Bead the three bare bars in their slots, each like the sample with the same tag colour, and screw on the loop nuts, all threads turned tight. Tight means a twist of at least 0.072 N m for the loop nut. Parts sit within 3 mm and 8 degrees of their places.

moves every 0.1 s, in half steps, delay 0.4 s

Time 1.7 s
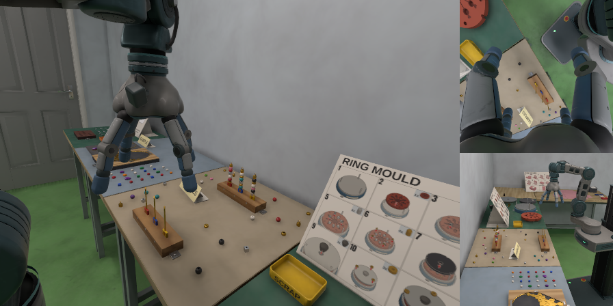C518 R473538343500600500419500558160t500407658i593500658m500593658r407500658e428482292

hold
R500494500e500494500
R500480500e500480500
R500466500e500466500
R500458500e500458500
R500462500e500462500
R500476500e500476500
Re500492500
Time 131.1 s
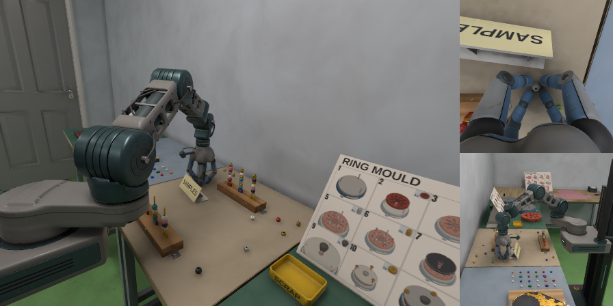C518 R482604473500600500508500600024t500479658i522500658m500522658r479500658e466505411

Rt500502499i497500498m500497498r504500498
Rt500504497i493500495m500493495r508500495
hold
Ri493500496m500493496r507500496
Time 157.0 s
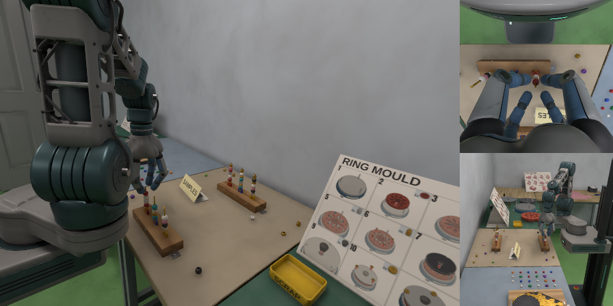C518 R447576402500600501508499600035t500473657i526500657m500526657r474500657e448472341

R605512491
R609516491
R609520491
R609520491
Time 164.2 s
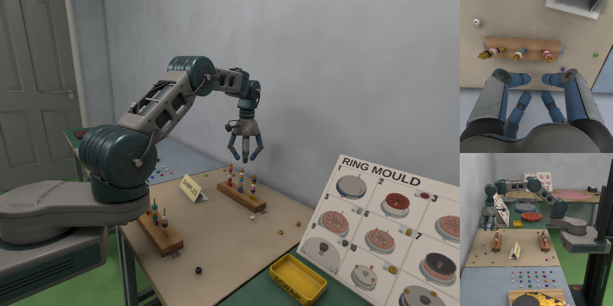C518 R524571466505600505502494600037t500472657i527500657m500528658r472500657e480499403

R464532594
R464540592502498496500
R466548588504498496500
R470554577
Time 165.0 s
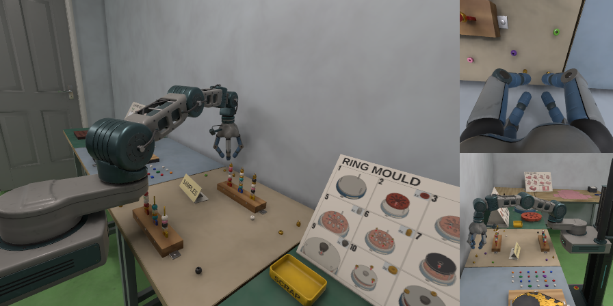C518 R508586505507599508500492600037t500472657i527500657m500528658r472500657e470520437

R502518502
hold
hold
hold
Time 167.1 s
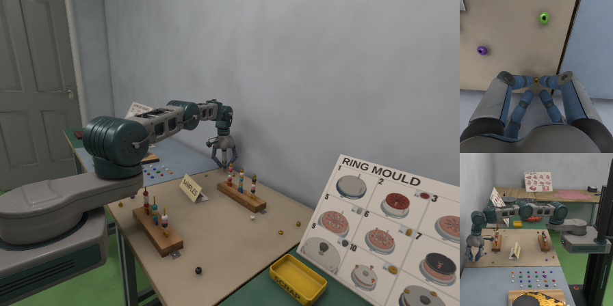C518 R507600512509599509498491600023t500479657i521500657m500521657r478500657e467531442

R500500500
hold
hold
Rt500505500i496500500m500495500r504500500
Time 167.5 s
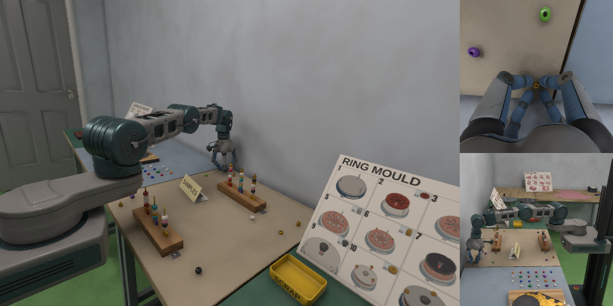C518 R507604512509599509498491600023t500479657i521500657m500521658r478500657e467532443

hold
Rt500505500i496500500m500495500r504500500
Rt500501500i499500500m500498500r501500500
Rt500505498i493500497m500492496r507500497
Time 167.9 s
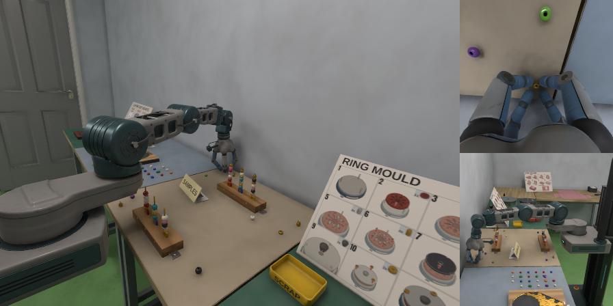C518 R507604512509599509498491600023t500479657i521500657m500521658r478500657e467533443

Rt500501500i498500500m500499500r502500500
Rt500503499i495500498m500494498r505500498
Rt500506497i492500496m500491496r508500496
Rt500498500i502500501m500502501r499500501
Rt500497501i503500502
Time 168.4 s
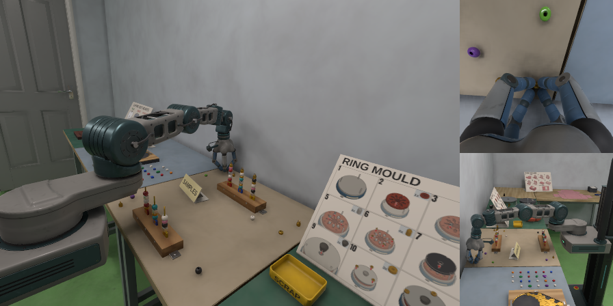C518 R507604512509599509498491600012t500484657i516500657m500515657r483500657e467533443

Rm500505502
R500500498t500497501i503500501m500504501r497500501e502502494
R497500488e511490482
R495500476
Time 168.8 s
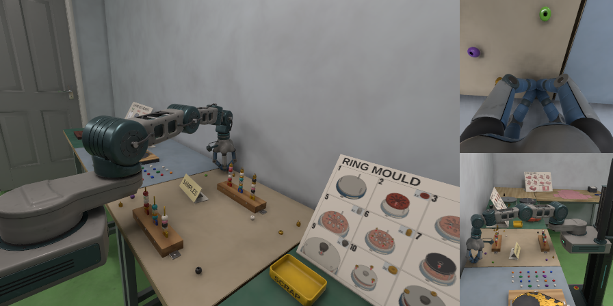C518 R507604512509599509498491600006t500487656i513500656m500512656r487500656e467533443

R492498464
R488500461
R490500467
R493500478
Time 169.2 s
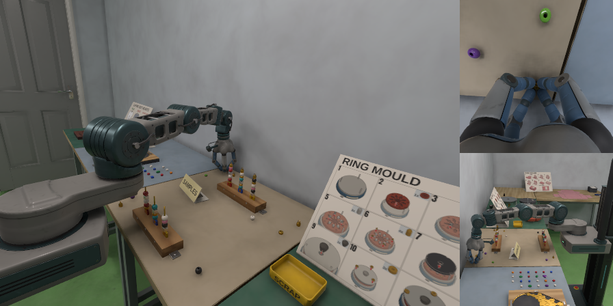C518 R506604511509599509498491600014t500483657i516500657m500516658r484500657e469530439

R495500488
hold
R500500500
hold
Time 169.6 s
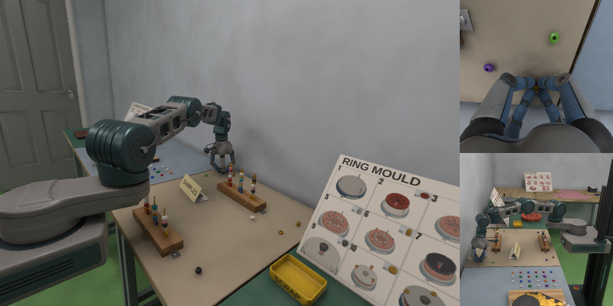C518 R505604504510599510498491600015t500483657i517500657m500517658r483500657e470524433

Rt500494500i506500500m500506500r494500500
Rt500489500i511500500m500511500r489500500
R500498500
R500496500
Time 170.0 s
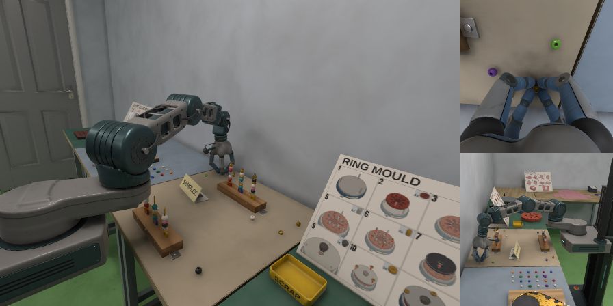C518 R504604502509599509498491600015t500483657i517500657m500517658r483500657e470523432

R500494500
R500480500
R502466498
R511464488500494500500
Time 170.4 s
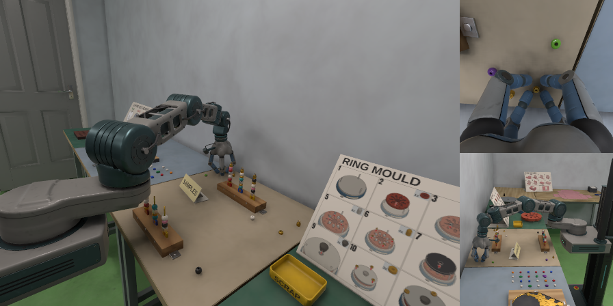C518 R504604503509599509498491600032t500474657i525500657m500525658r475500657e470523432

R523472473498486500500
R542478454494472502500
R557482437492462502500
R568488425492458502500
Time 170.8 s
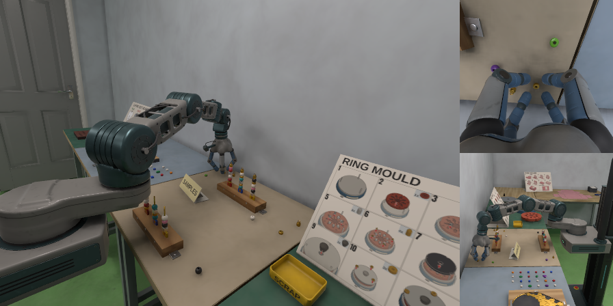C518 R504600503509599509498491600037t500472657i528500657m500528658r472500657e470521431

R572492419492456504500e548498452
R574494419492456504500
R572498421492458504500
R568500425494458504500
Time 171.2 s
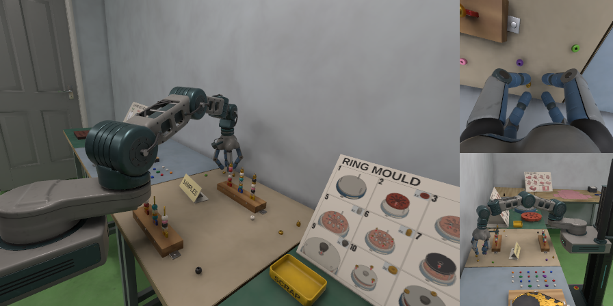C518 R514594491507600507476495597037t500472657i528500657m500528658r472500657e478516423

R563504431494458504500
R551510444496466504500
R532516463496476502500
R515516483
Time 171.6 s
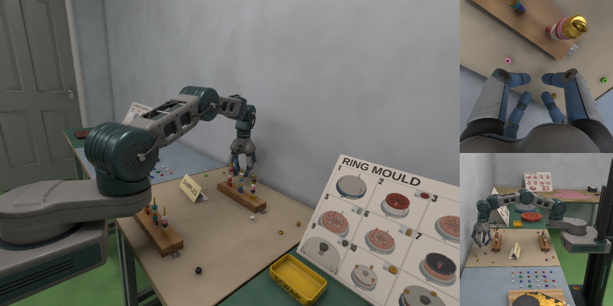C518 R527593476503600504450498586037t500472657i528500657m500528658r472500657e485516415

R504512494
R500506500500500500500
hold
hold
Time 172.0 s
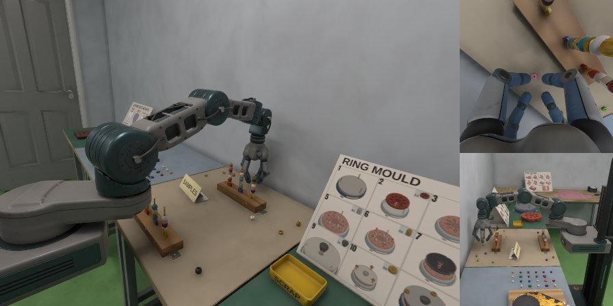C518 R538595465500600501429499571037t500472657i528500657m500528658r472500657e492517410

R500514500t500506500i494500500m500494500r505500500
R500528500t500512500i488500500m500488500r511500500
R500532500t500512500r512500500
R500528500t500506497i491500496m500490496r509500496
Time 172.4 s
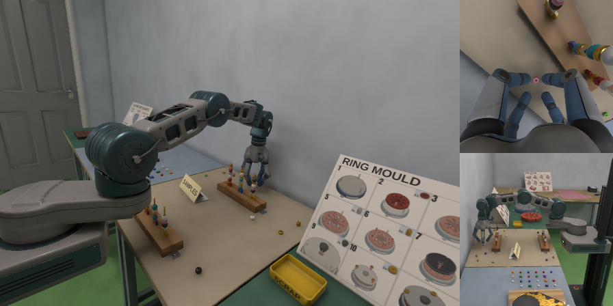C518 R539597464500600500428500570037t500472657i528500657m500528658r472500657e492518410

R500518500t500503500i497500500m500497500r504500500
R500510500t500506497i491500496m500490495r509500496
Rt500514494i481500490m500480489r519500490
Rt500501499i498500499m500498499r502500499
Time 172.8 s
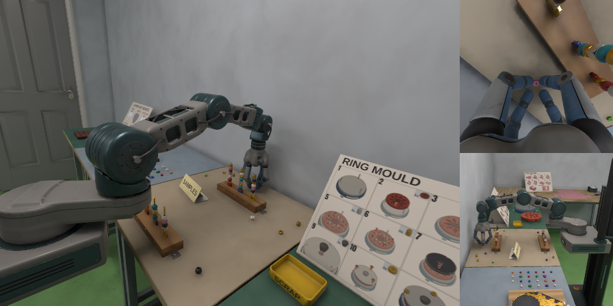C518 R539602464500600500428500570016t500483658i518500657m500518658r482500657e493521411

Rt500499500i499500499m500498499r501500499
Rt500500501r501500500
Rt500498501i502500501m500502501r498500501
Rt500501500i497500499m500498499r502500499
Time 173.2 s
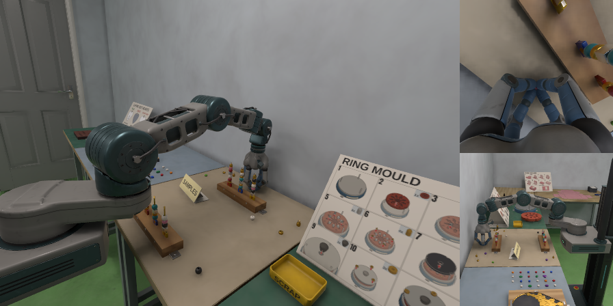C518 R539604464500600500428500570003t500488655i511500655m500511654r489500654e493521411

R502500498t500499500i499500500m500499500r501500500
R511500486t500499501i501500501m500501501r499500501
R521500473t500497501i503500502m500503502r497500502
R532502459i504500502m500504502r497500502e519506475
R538502456m500503501r497500501
R540500452
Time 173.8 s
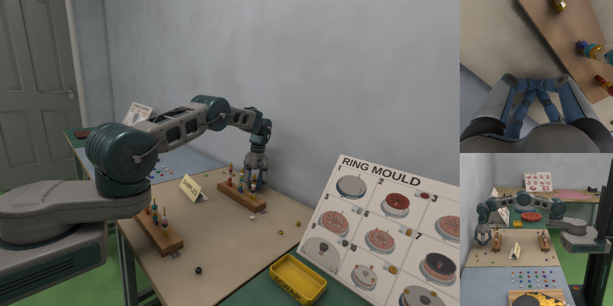C518 R539604464500600500428500570007t500487656i512500655m500512655r488500655e493521410

R540500452
R538498452m500501500
R538500452
R540500450t500499500i501500500
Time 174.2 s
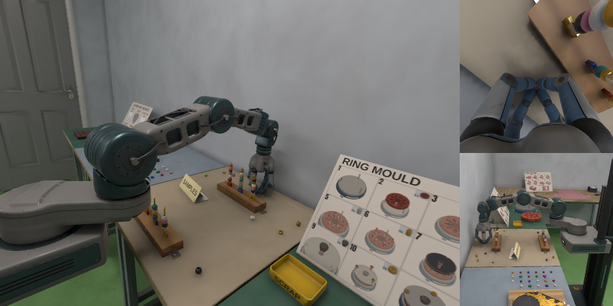C518 R545604456500600500428500570012t500484657i515500657m500515657r485500657e496522406

R540500452t500499501r499500501
R538498454
R536500458
R528500465
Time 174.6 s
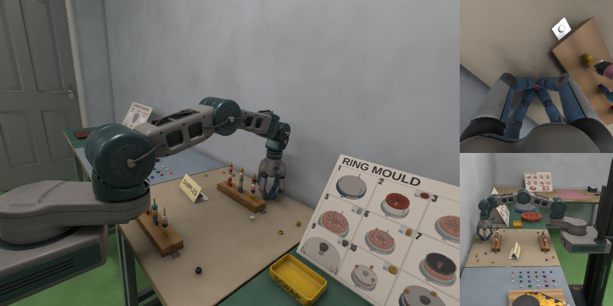C518 R553604446500600500428500570013t500484657i516500657m500516657r484500657e500522400

R517500477
R509500488
hold
hold
